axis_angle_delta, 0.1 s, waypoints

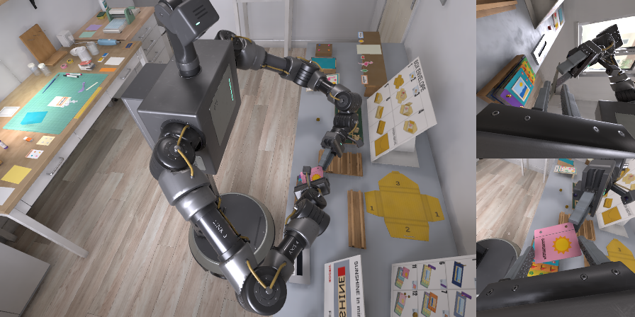R 440 -40 154, 3 81 -58, 87 26 42, 85. L 472 25 166, -34 -90 -27, -41 -12 91, 22. Base. Camera 397 -610 1018, -24 57 -79, 96 24 -12

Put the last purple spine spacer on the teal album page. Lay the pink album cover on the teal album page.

right position: 0.0 0.0 0.0; rotation: -0.58 -0.48 -0.66 0.1; gripper: 8.0
left position: 1.0 3.6 0.9; rotation: -0.03 -0.06 -1.00 0.9
base: 0.0 0.0 0.1
